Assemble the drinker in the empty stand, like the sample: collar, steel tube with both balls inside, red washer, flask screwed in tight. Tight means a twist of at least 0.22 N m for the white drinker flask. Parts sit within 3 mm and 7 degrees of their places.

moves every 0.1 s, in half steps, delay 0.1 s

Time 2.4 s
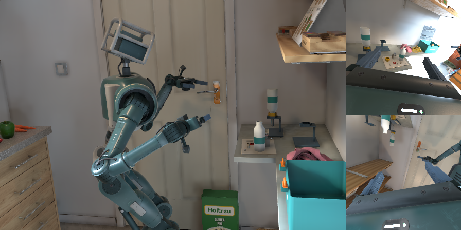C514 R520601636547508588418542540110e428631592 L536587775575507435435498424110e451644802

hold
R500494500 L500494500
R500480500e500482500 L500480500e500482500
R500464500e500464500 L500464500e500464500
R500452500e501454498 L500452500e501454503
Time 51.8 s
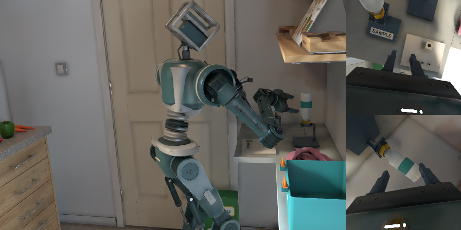C514 R651609722584541537490445583078e601617633 L601622754549587491482500402036e529605812

R513470496426454519500
R515466496436450519500
R515464496448450519500
R511470498463460516500
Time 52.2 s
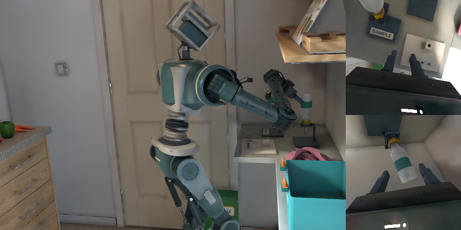C514 R654603721564568536464485592078e613600635 L601622754549587491482500402036e529605812

R507480497478474510500
R504492499489486504500
R502498500
hold
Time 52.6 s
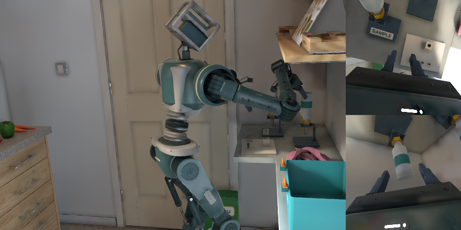C514 R655600721556574536453493588078e615595636 L601622754549587491482500402036e529605812

hold
R513504506492498511500
R528510515486496520500
R537510521481496525500
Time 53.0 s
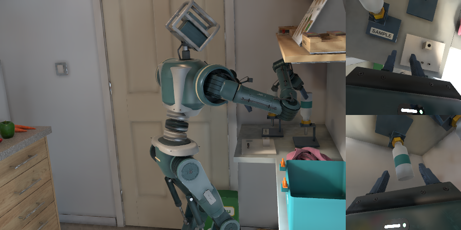C514 R658601722551580533453494588078e616593640 L601622754549587491482500402036e529605812

R539512519479494529500
R537510519479494529500
R533510518481494529500
R522512512481494529500
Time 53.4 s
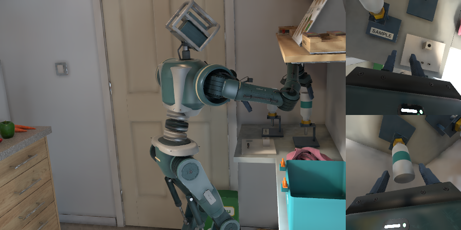C514 R666603727531593521450497586078e619584654 L601622754549587491482500402036e529605812

R513512504479494527500
R502512498479494527500
R497512495481494527492
R493514495483496526500
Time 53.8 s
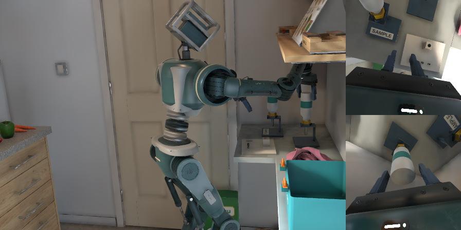C514 R667606727510599508446499584073e619577666 L601622754549587491482500402036e529605812

R495514495484496520491
R496514497490498512500
R498512500
hold
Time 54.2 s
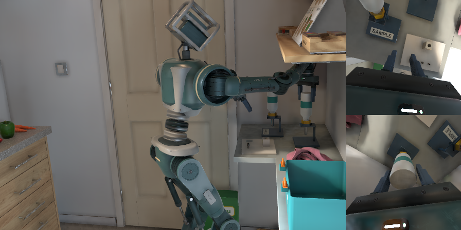C514 R666609726500600500445500583064e617573673 L601622754549587491482500402036e529605812

R500502498500500500500
hold
R502500500500500500486
hold
hold
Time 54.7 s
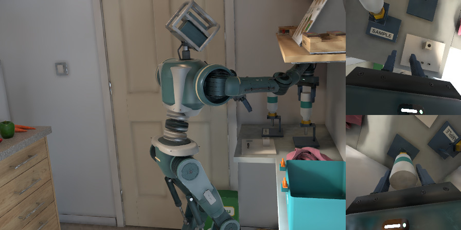C514 R666609726500600500445500583057e617573673 L601622754549587491482500402036e529605812

hold
hold
hold
R500500500500524500500
R500500500500552500500
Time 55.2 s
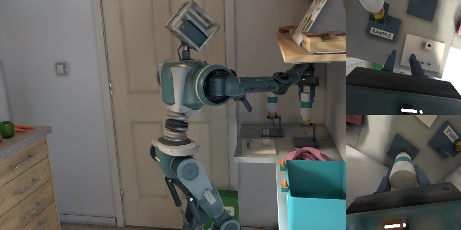C514 R666609726500600500450500586054e617573673 L601622754549587491482500402036e529605812

R500502500500578500500
R500502500500596500500
R498502500500606500500e502504502
R500502502500608500500
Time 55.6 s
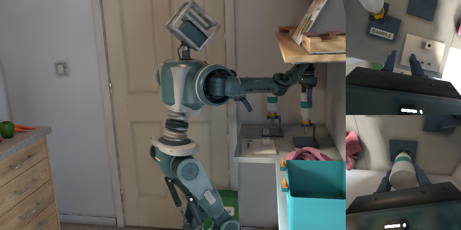C514 R666609726500600500513500599054e617575673 L601622754549587491482500402036e529605812

R500502502500608502500
R500502502500610502500
R498502500500608500500
R498502500500608500500
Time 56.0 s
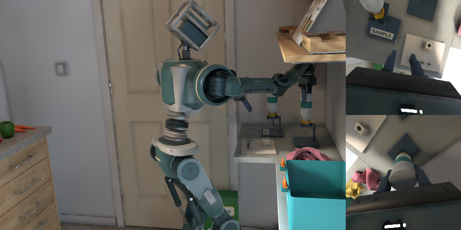C514 R666609726500600500579500561054e616576674 L601622754549587491482500402036e529604812

R500502500500608502500
R500502500500610502500
R498502500500608502500
R498502500500608502500e499504504
